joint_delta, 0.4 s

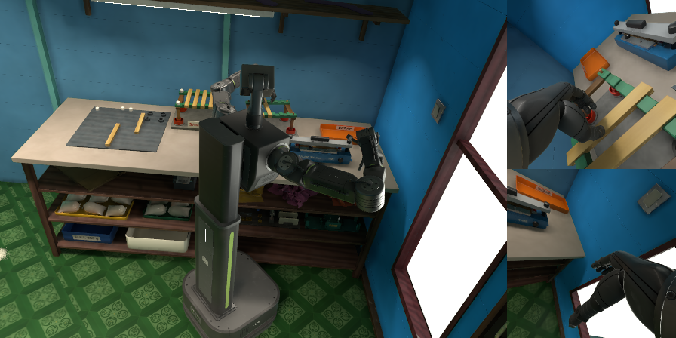R joints 137 79 -121 128 78 -73 50, 451 -301 276, 0 0 -100, 100 0 0, 81, tips 13 -10 103, 18 89 104, 3 90 105, -11 90 102, -24 88 86. L joints 77 64 -65 53 107 -71 -51, 583 496 192, 2 -2 -100, -82 57 -3, 31, tips 13 -17 104, 18 -61 105, 3 -61 105, -11 -62 102, -23 -63 92. Torso joints 697. Base. Camera -808 -973 1184, 54 60 -59, 78 -62 8

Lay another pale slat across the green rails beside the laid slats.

R501499500501500499502500 L499500500498501500498499t500500500i500500500m500500500r500499500l500500500 B499505544
